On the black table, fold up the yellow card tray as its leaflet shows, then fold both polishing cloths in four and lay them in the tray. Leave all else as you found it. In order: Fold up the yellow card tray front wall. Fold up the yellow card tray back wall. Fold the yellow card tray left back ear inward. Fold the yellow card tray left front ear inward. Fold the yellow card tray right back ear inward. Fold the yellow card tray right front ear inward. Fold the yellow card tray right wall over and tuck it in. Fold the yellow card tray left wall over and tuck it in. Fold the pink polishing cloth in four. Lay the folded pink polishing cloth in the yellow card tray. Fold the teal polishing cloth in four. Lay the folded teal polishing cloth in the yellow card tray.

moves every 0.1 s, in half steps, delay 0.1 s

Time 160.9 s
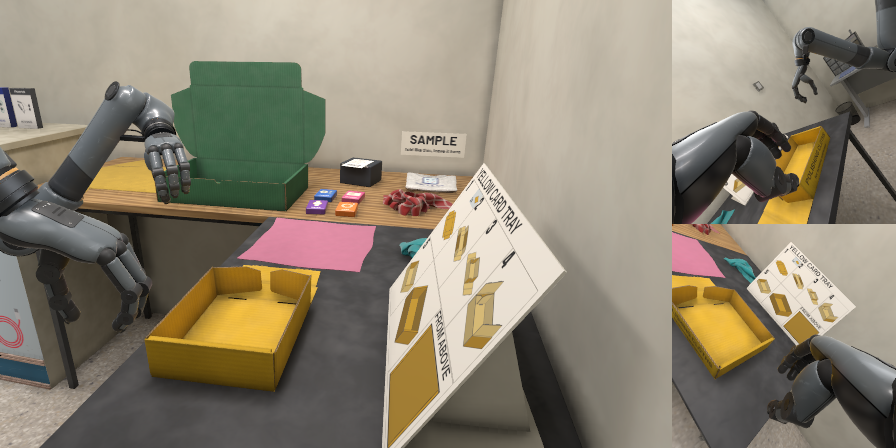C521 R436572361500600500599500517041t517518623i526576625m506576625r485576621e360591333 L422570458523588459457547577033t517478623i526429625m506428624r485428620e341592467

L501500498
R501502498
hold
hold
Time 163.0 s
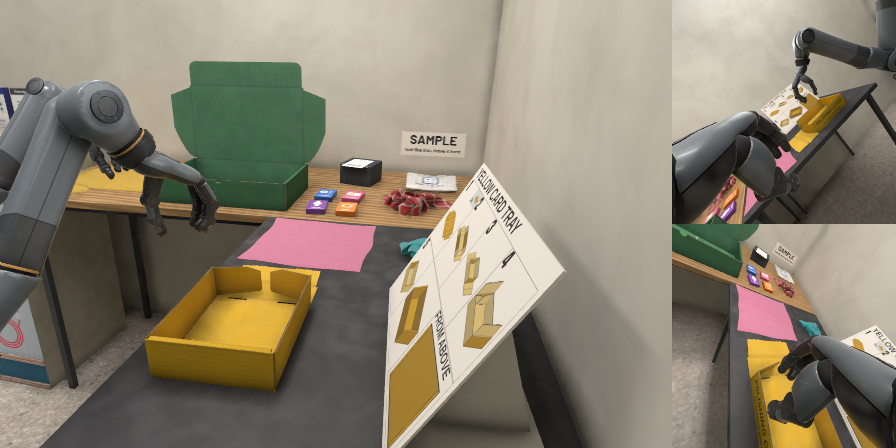C521 R435573436500600500573500569041t517518623i526576625m506576625r485576621e387591370 L369570508542588478422547540033t517478623i526429625m506428624r485428620e296592471

L498500499 B500500584
B500500583
B500500580
B500500576
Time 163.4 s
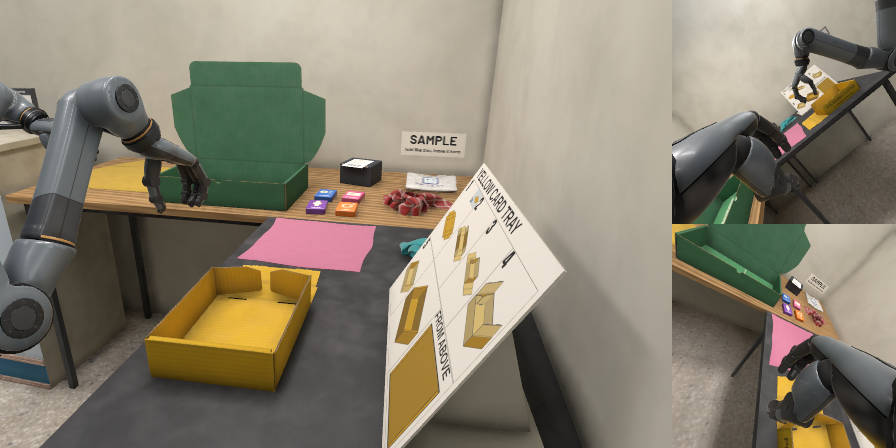C521 R421573464500600500554500584041t517518623i526576625m506576625r485576621e390591389 L340570519546588489414547520033t517478623i526429625m506428624r485428620e278592465

B500500572
B500500566
B500500560
B500500553
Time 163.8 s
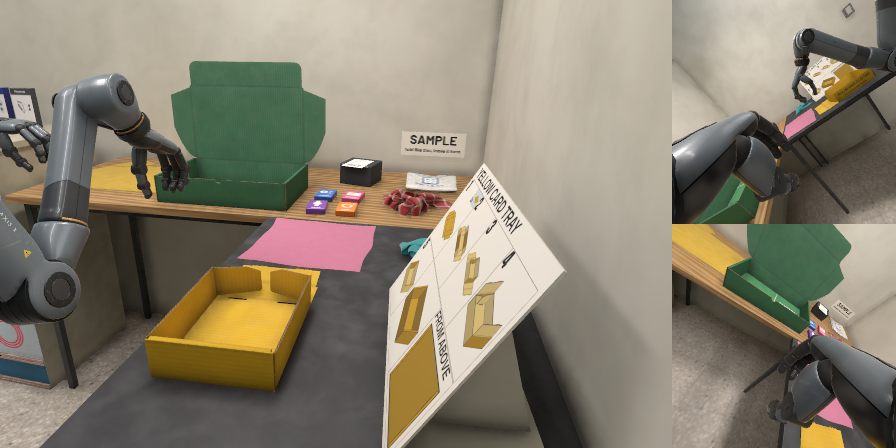C521 R405573485500600500536500593041t517518623i526576625m506576625r485576621e390591405 L315570522547588498412547503033t517478623i526429625m506428624r485428620e265592457

L503498499 B500500546
B500500538
R503500499 L502500501 B500500530
L502500501 B500500522
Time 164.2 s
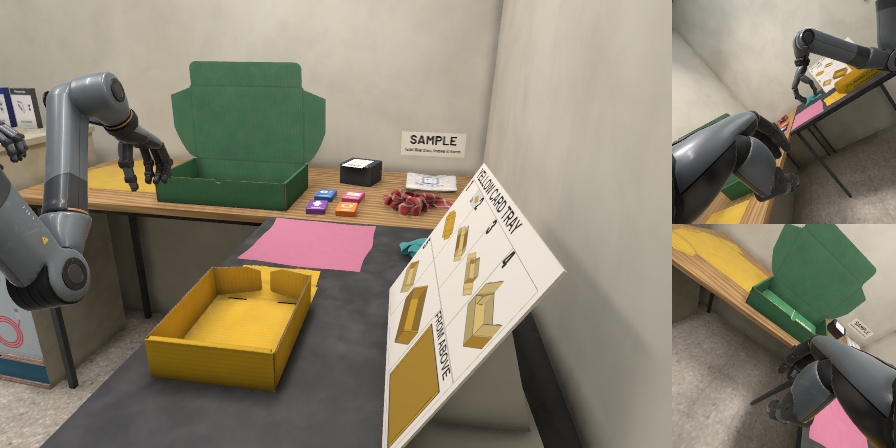C521 R394573495500600500524500597041t517518623i526576625m506576625r485576621e389591414 L300570521547588504412547492033t517478623i526429625m506428624r485428620e258592451

B500500513
R501500498 L503500499 B501500504
B507500500
R503500499 L502500501 B517500499
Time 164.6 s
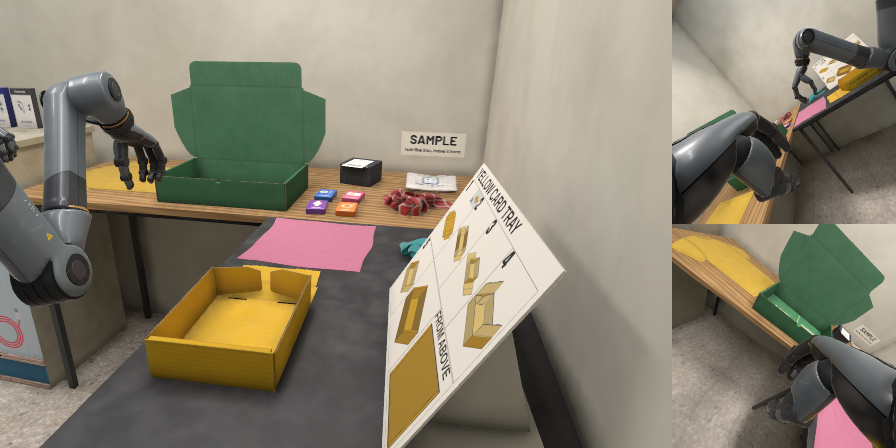C521 R392572497500600500522500598041t517518623i526576625m506576625r485576621e388591416 L297570521547588505412547490033t517478623i526429625m506428624r485428620e257592450

B528500499
B538500499
B547500500
B554500500
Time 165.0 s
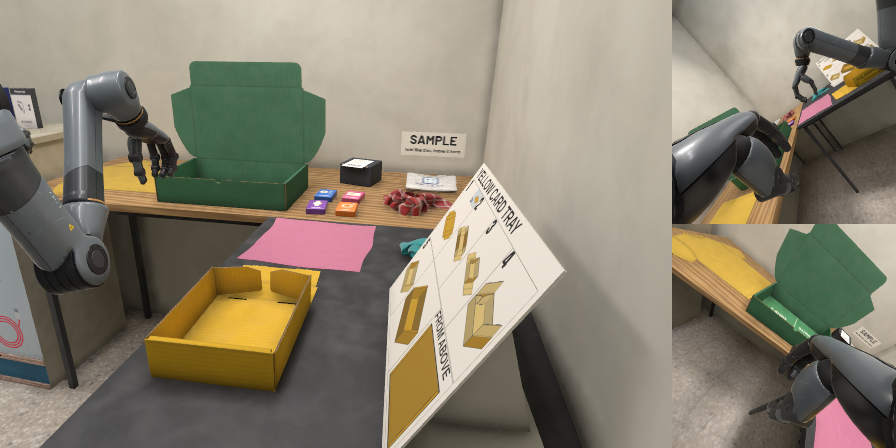C521 R396572512500600500522500598041t517518623i526576625m506576625r485576621e393591431 L302570537547588505412547490033t517478623i526429625m506428624r485428620e261592466

B560500500
B565500500
B568500500
B569500500
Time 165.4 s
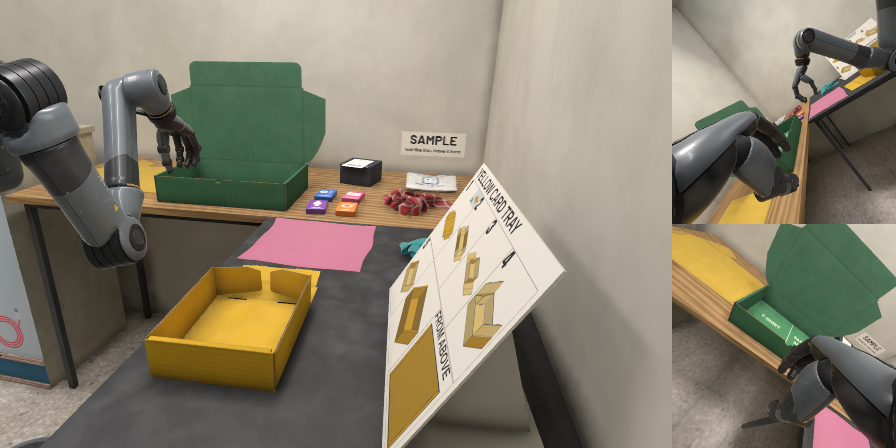C521 R404572539500600500522500598041t517518623i526576625m506576625r485576621e400591457 L309570563547588505412547490033t517478623i526429625m506428624r485428620e269592492

B568500500
B565500500
B561500500
B555500500
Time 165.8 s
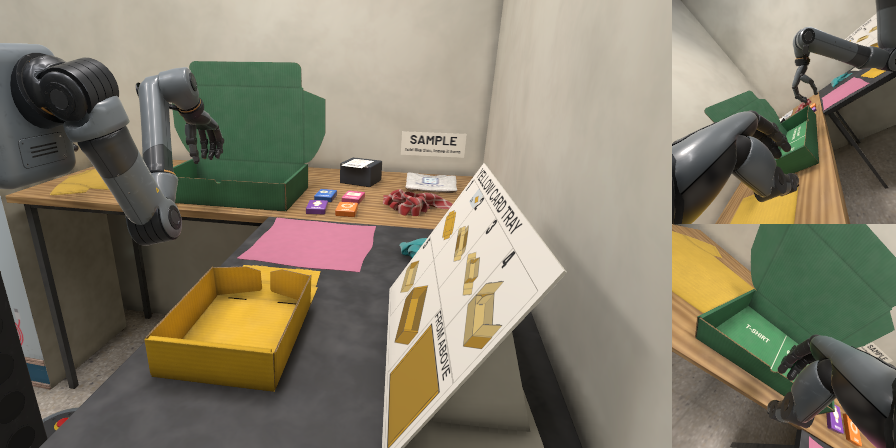C521 R411573566500600500522500598041t517518623i526576625m506576625r485576621e407591484 L317570590547588505412547490033t517478623i526429625m506428624r485428620e276592519

B547500500
B538500500
B528500500
B518500500
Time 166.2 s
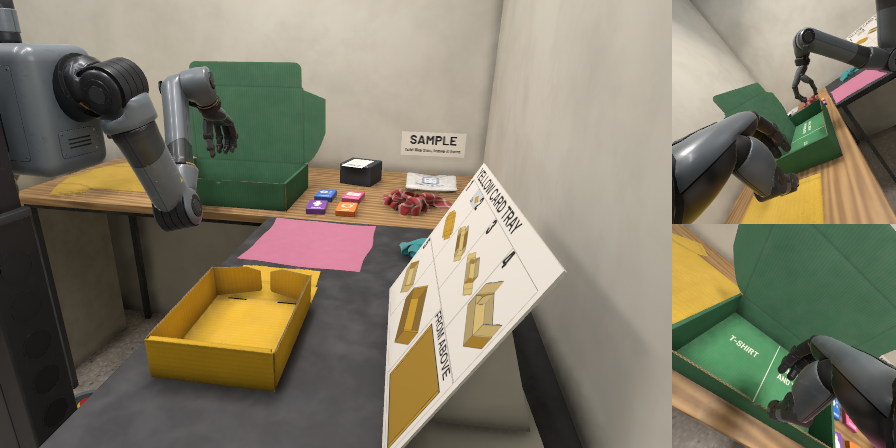C521 R416573581500600499522501598041t517518623i526576625m506576625r485576621e411591498 L321570606547588505412547490033t517478623i526429625m506428624r485428620e280592533

hold
B501500496
B499500490
B500500481
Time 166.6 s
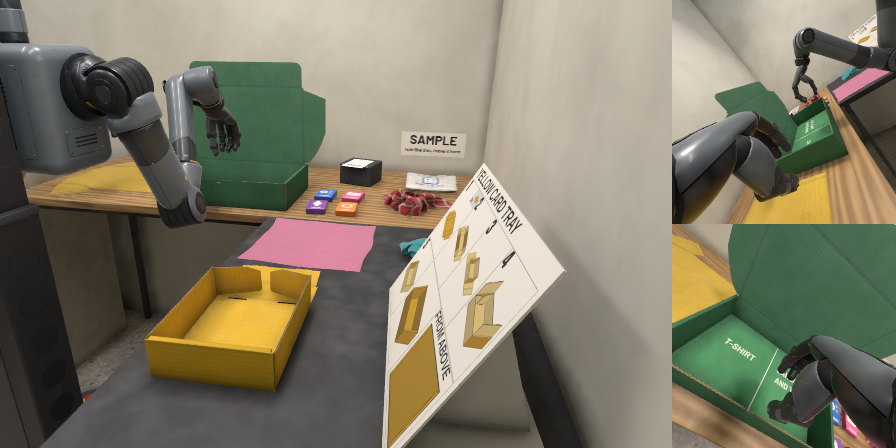C521 R417572583500600500523500597041t517518623i526576625m506576625r485576621e413591502 L323570608547588504412547491033t517478623i526429625m506428624r485428620e282592538

B500500474
B500500466
L503500499 B500500460
R501498496 B500500453
